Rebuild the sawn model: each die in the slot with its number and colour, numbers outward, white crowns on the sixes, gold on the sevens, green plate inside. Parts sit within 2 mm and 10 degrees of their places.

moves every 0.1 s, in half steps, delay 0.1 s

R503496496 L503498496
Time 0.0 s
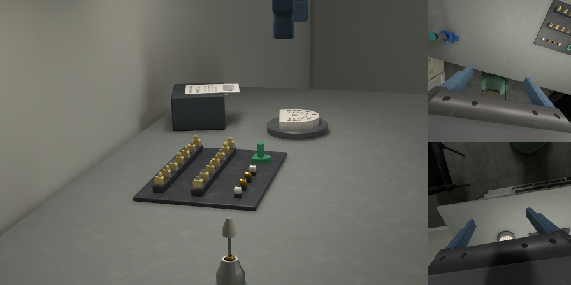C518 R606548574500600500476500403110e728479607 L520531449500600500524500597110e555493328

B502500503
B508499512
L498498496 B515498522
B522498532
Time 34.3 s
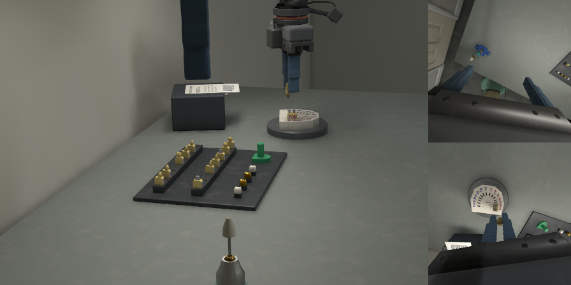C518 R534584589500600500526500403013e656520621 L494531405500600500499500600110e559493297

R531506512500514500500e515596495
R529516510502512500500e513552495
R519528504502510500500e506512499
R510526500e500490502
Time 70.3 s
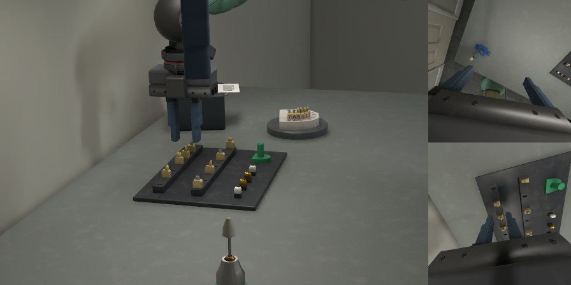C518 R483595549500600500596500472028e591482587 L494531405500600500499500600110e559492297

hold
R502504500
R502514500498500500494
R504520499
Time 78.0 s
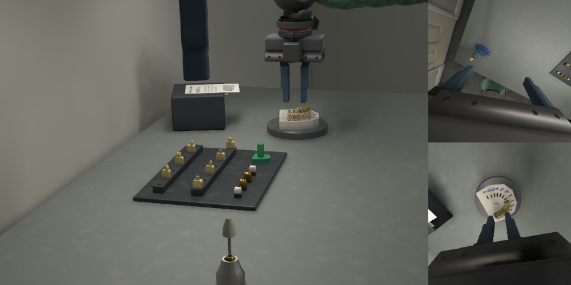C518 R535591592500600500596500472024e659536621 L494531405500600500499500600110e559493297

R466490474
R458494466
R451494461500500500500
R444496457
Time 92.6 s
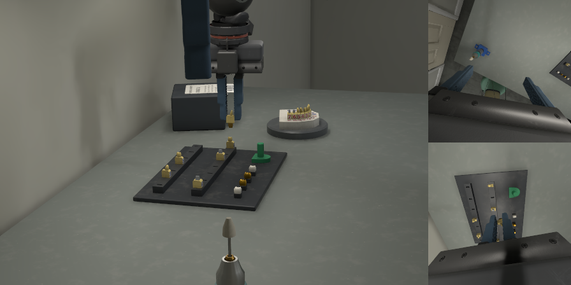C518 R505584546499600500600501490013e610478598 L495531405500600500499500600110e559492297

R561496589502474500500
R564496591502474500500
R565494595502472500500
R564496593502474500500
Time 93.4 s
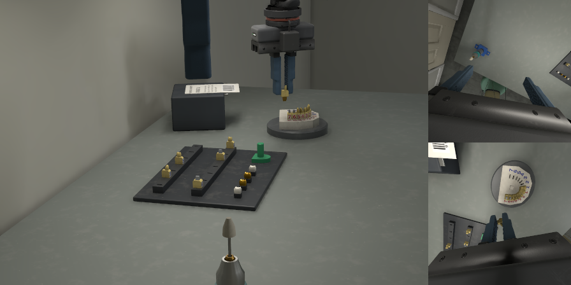C518 R530584585500600500596500530013e652514620 L495531405500600500499500600110e559493297

R548508566500482498500e546622503
R545518560502484498500e534580497
R530528539502490498500e520532498
R513530516502496500500e502504500
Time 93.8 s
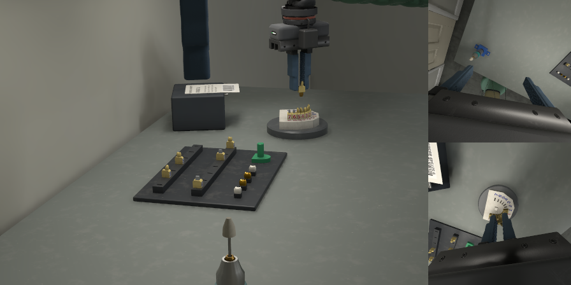C518 R539586599500600499591501542013e664545621 L494531405500600500499500600110e559493297

R505522505e498484502
R504514499
hold
hold
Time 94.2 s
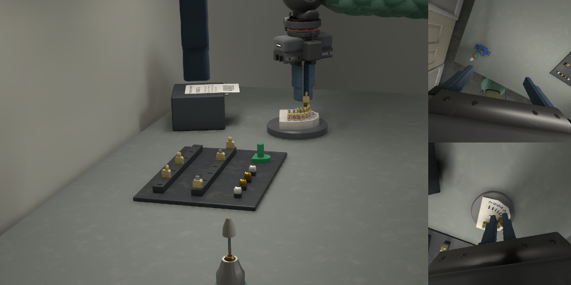C518 R541592602500600500590500544013e666549620 L494531405500600500499500600110e559493297

R504496499
hold
R504498497500498500500
R504502497
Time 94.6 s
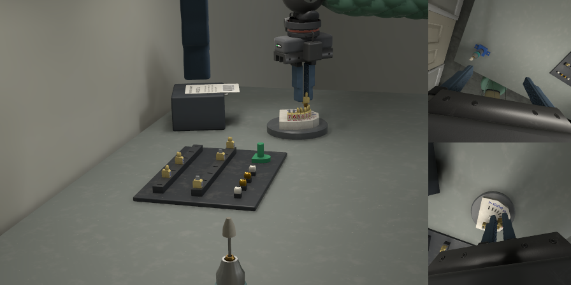C518 R541592602500600500590500544013e666549620 L494531405500600500499500600110e559493297

R505506495500498500500
R505506495
R504506497
R504508497
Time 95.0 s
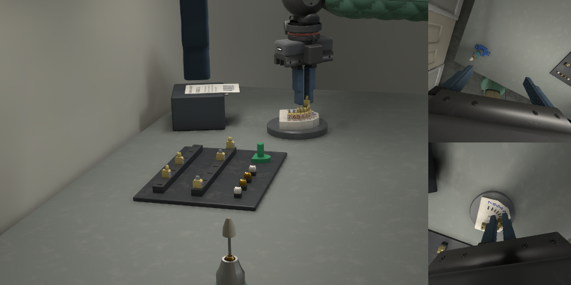C518 R541594601500600500589500545013e666550620 L494531405500600500499500600110e559493297

R504508497
R504508497
R504506499
R504506497
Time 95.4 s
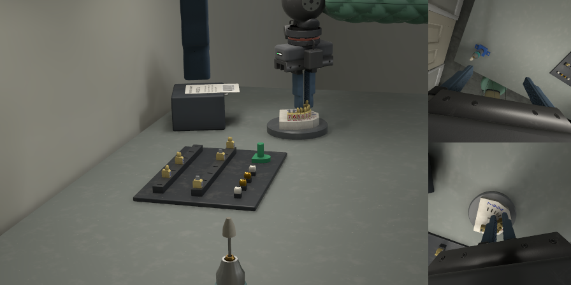C518 R541596601500600500589500545013e666550620 L494531405500600500499500600110e559493297

R504506497
hold
hold
R504496499
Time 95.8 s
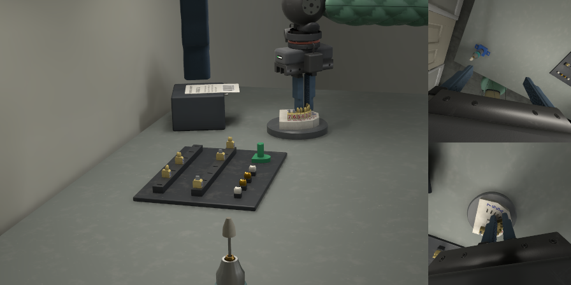C518 R541598601500600500589500545013e666550620 L494531405500600500499500600110e559493297

hold
hold
hold
R504496497500500500510
R504496497500500500505
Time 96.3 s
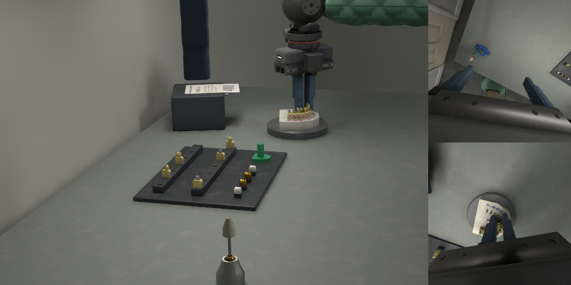C518 R541598601500600500589500545013e666550620 L494531405500600500499500600110e559493297

hold
hold
R504494497
R502486498
R499476494
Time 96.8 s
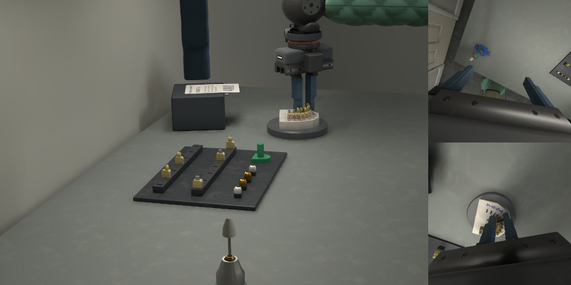C518 R541598601500600500589500545018e666550620 L494531405500600500499500600110e559493297

R490462484500502502500
R481458469500504502504
R471468459500508500500
R464482454500512500500
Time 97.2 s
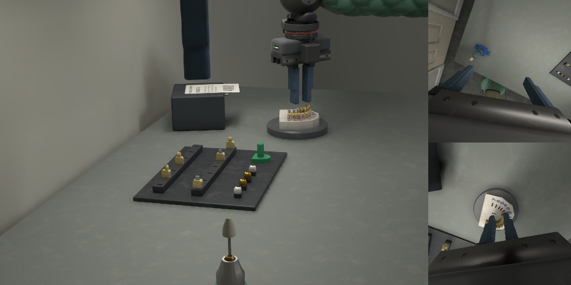C518 R539593599499600500590500544018e663544621 L494531405500600500499500600110e559493297

R461490451500514500504
R458494443498516500500
R450494435498518500500
R442494426500522502500e387376456
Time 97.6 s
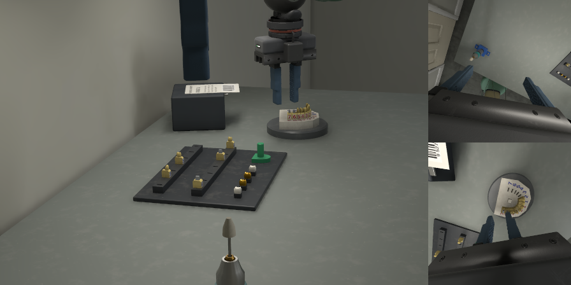C518 R529590588500600500594500534026e651513620 L494531405500600500499500600110e559493297

R436496419500524502500e381404449
R433498416498524500500e378422444
R429498413498524500503
R431496414500524502500
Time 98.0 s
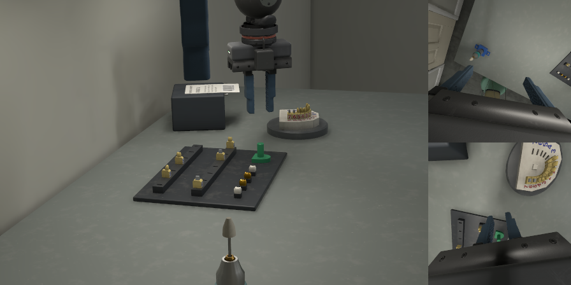C518 R517590574500600500598500519026e628491610 L494531405500600500499500600110e559493297

R433496414500524502500
R433496416498526502500
R431496416498526502500
R431496416500524500500
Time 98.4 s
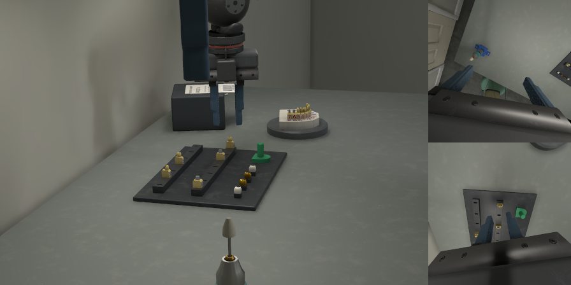C518 R500590553500600500600500498029e607480597 L494531405500600500499500600110e559492297

R431498414500524500500
R436500419500522502500
R445502430498520502500
R454506444498516500500
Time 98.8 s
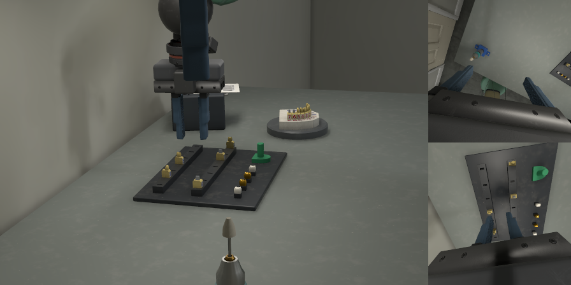C518 R485590536500600501598500481029e588476582 L494531405500600500499500600110e559492297

R467512458500510500500
R480514472500506502500
R491514486
R499510494
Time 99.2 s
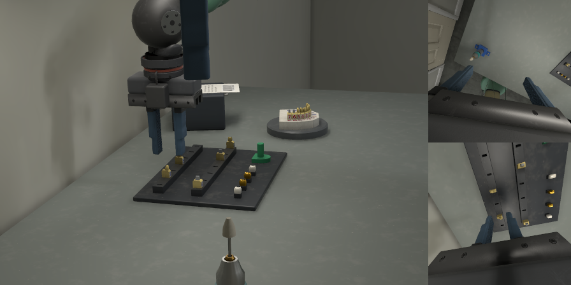C518 R476593526500600500596500472029e579477573 L494531405500600500499500600110e559492297

hold
hold
hold
R504506499
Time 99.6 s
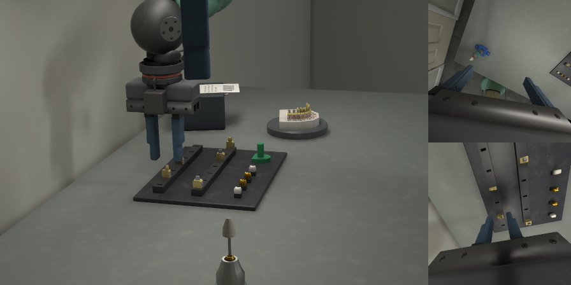C518 R476595525500600500596500472029e578477573 L494531405500600500499500600110e559492297

R504516499500498500493
R502520500
R502518500
R502514500
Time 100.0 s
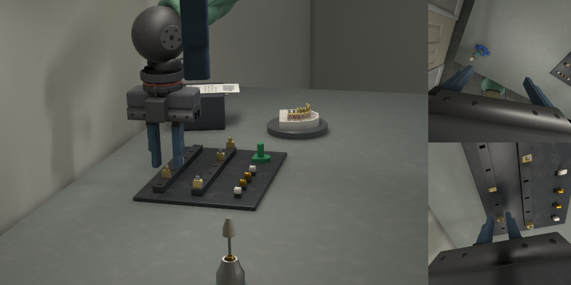C518 R476599526500600500596500473022e577479573 L494531405500600500499500600110e559492297

R502506498
hold
hold
R504496499502500500478
hold
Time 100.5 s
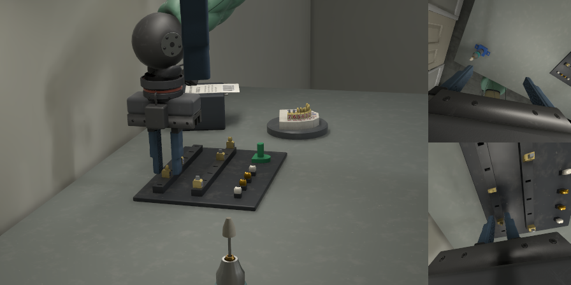C518 R476601526500600500596500473022e576480572 L494531405500600500499500600110e559492297

hold
hold
hold
hold
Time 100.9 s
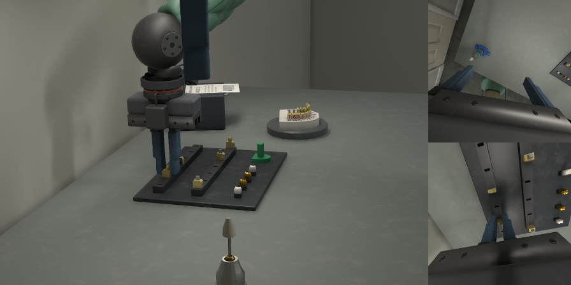C518 R476601526500600501596500473013e576480572 L494531405500600500499500600110e559492297

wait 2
R502492498
R502490498
R502486500
R502482500
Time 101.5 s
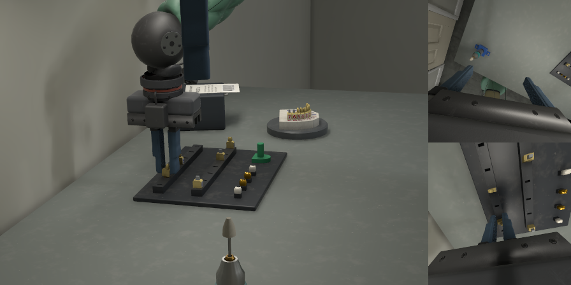C518 R476601526500600501596500473013e576480572 L494531405500600500499500600110e559492297

R502474498
R504464499
R509446506500496500500
R520434518500488500500
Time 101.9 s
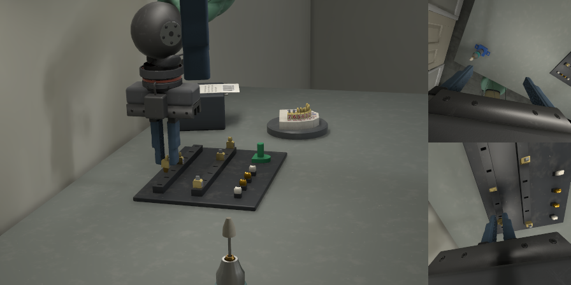C518 R476596526500600501596500473013e578478573 L494531405500600500499500600110e559492297

R537440541500478498500
R554456562500472498500e548502543
R565476574500470498500
R567490576500470498500
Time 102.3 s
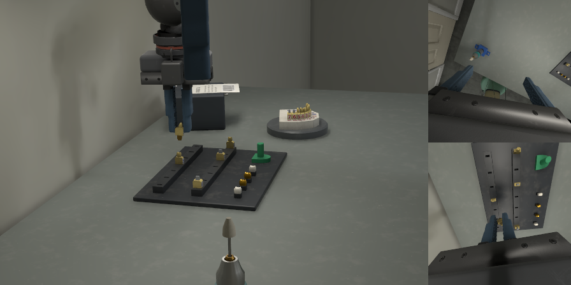C518 R482585533501600500599500484013e589475582 L494531405500600500499500600110e559492297

R567496578501468496500
R567498578501468496500
R567496576502468498500
R569496578502468498500
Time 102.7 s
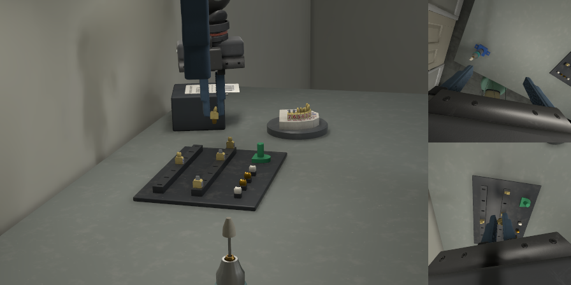C518 R496584549502600500600498508013e606479596 L494531405500600500499500600110e559492297

R569496578502470498500
R570496579502468498500
R567496578502468498500
R567496578502468498500
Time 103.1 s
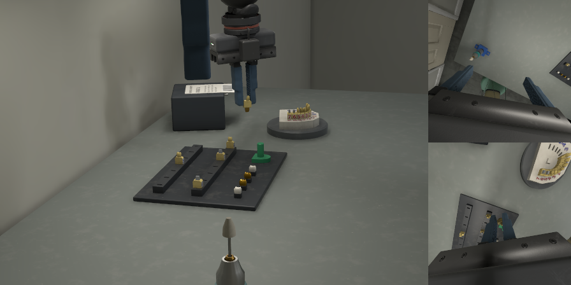C518 R510584567503600501595497531013e625489608 L494531405500600500499500600110e559493297

R565496578502470498500
R565496578502470498500
R567496578502470498500
R564500572504472499500
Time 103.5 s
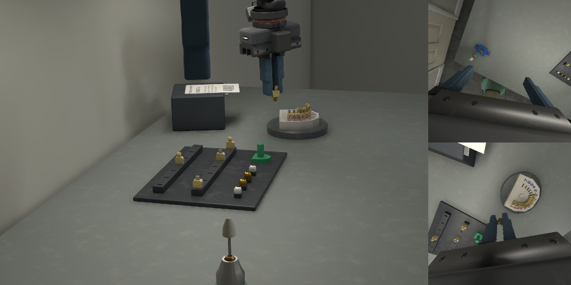C518 R526584586504600502583496556013e645505618 L494531405500600500499500600110e559493297

R559506565504474499500
R550514553502480498500
R534524536502488498500
R518530517e502504500
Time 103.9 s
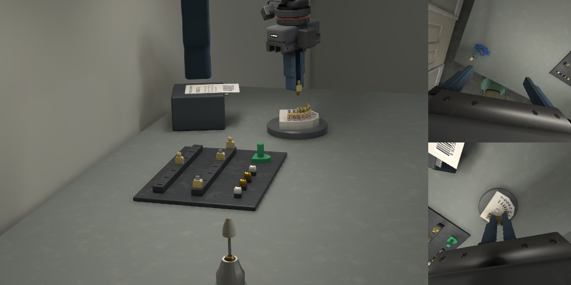C518 R537586600503600504571495570013e660537621 L495531405500600500499500600110e559493297

R507524503502498500500e492470502
R506514499e490466502
R506504499e490470502
Re490472502
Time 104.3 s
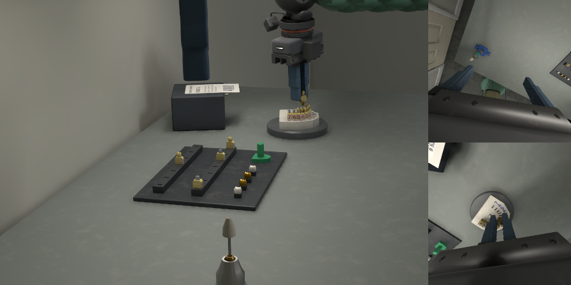C518 R539592602504600505569494572013e662542621 L494531405500600500499500600110e559493297

hold
hold
hold
R504500497
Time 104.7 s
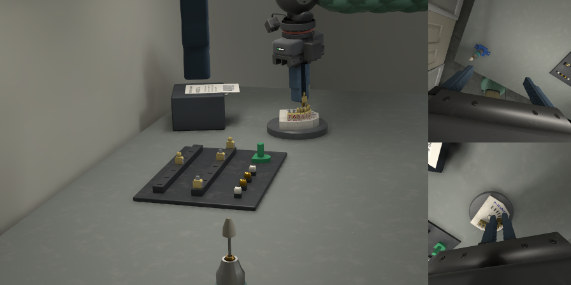C518 R539592603504600505569494572013e663542621 L494531405500600500499500600110e559493297

R504506497498502500500
R505508497
R505506497500500502500
R505506497
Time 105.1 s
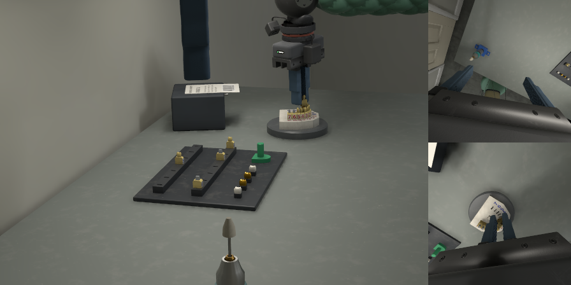C518 R539594602503600504570495572013e663542621 L494531405500600500499500600110e559493297

R504506497
R504508497
R504506497
R504506497
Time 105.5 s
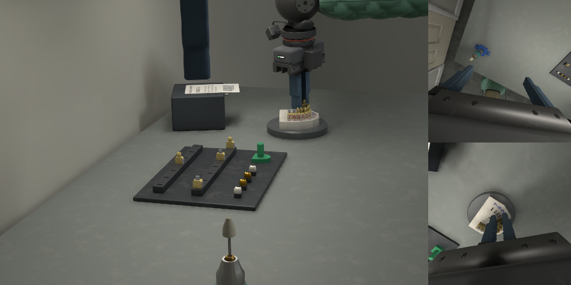C518 R539597602503600504569495572013e663543621 L494531405500600500499500600110e559493297

R504508497
hold
hold
R504496499
hold
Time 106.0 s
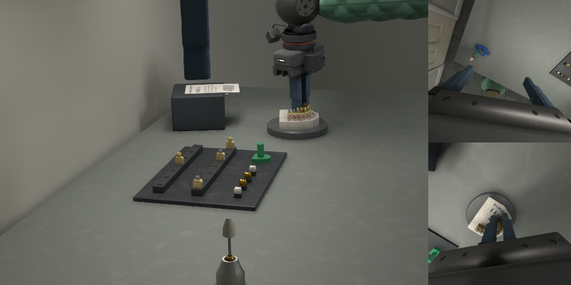C518 R539598602503600504569495572013e663543621 L494531405500600500499500600110e559493297

hold
hold
R504496497500500500510
R504496497500500500506
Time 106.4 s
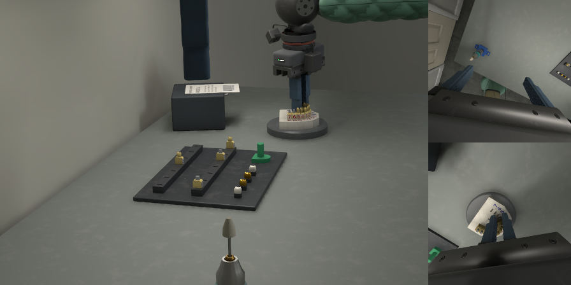C518 R539598602503600504570495572013e663544621 L494531405500600500499500600110e559493297

hold
hold
hold
R504490497
R504482497
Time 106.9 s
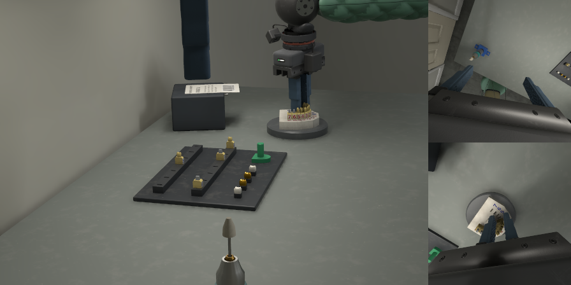C518 R540598602503600504570495572018e663543621 L494531405500600500499500600110e559493297

R496468489500504500500
R487458478500510500505
R477462466500520500500
R468478456498530502508
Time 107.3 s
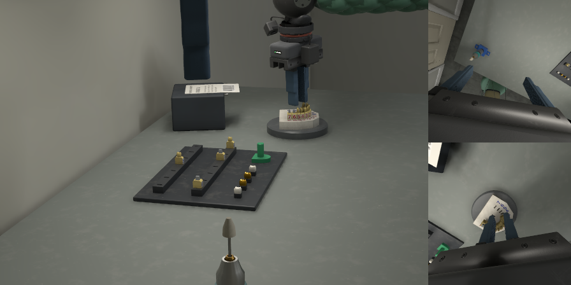C518 R538594601503600504571495570019e661538621 L494531405500600500499500600110e559493297

R463486450498536502500
R461492451498538502500
R461494449498538502500
R460496447498540502500
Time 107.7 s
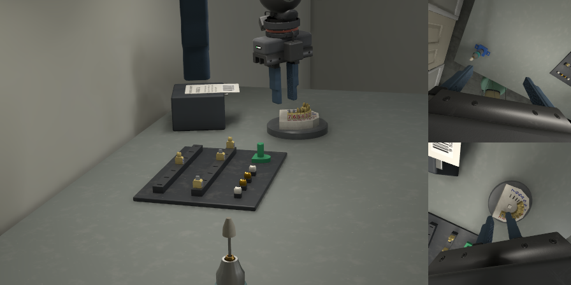C518 R530590592503600503585496552027e649510619 L494531405500600500499500600110e559493297

R461496449498538502500
R459496449498538502500
R459496449498538502500
R460496447498538502500
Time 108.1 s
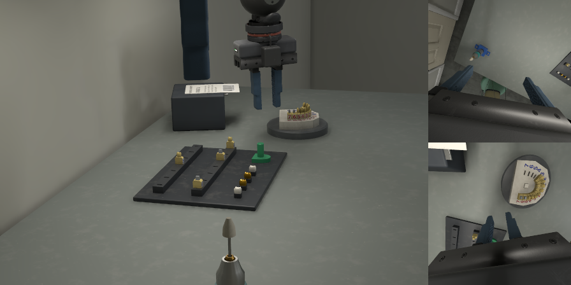C518 R521590581503600501597497526027e635495613 L494531405500600500499500600110e559493297

R461496451500538502500
R461498451501538504500
R464500452499534504500
R469504459498530502500
